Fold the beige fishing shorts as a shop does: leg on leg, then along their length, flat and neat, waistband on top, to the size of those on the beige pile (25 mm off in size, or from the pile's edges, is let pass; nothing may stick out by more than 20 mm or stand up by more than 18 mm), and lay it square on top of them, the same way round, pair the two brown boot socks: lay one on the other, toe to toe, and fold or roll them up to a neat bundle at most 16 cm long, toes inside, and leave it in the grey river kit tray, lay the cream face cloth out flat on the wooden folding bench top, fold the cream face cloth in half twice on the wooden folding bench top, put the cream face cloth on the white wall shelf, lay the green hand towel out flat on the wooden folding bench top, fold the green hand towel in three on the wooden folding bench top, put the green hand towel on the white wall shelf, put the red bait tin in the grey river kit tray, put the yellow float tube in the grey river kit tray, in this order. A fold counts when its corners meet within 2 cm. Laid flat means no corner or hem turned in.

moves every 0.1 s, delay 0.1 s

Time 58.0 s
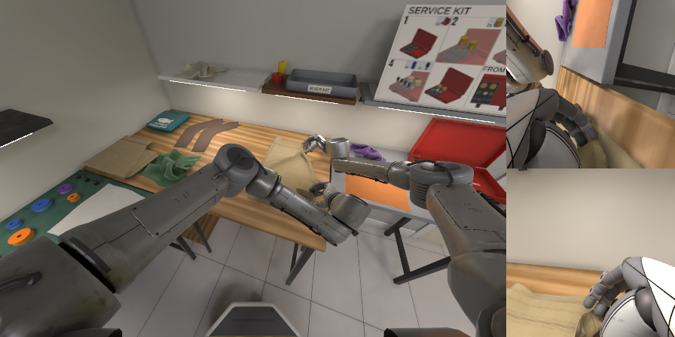C545 R570642433447578533537486592051t513517633i525584635m507583635r489584632e611577313 L560643350451579537440500420051t513483634i525416635m507416635r489417631e486571320 E500545

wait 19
L498499499
hold
hold
hold
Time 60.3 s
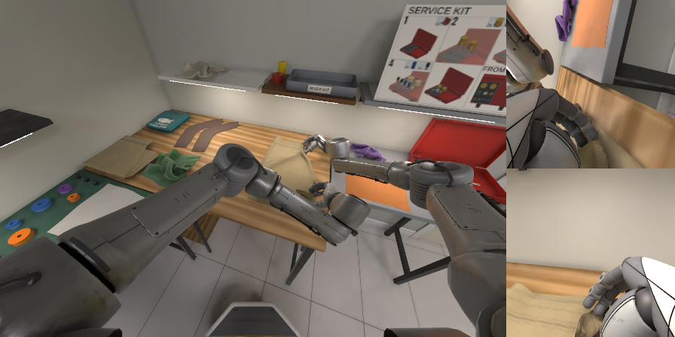C545 R570642433447578533537486592050t513518634i525584635m507583636r489584632e611577313 L560643350451579537440500420050t513482634i525416635m507416635r489416632e486571320 E500545

hold
Le498510498
Le494524495
Le492531493
L499499499e494531491
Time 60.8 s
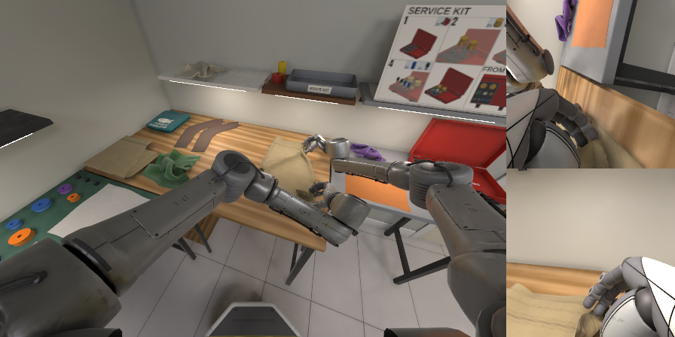C545 R570642433447578533537486592050t513518634i525584635m507583636r489584632e611578313 L560644350451579537440500420050t513482634i525416635m507416635r489416632e485576319 E500545

R502499497 L502499498e499520492
R506498496 L505499497e506505494
R510497495 L509498495e513492496
R512495494 L512496493e516490495
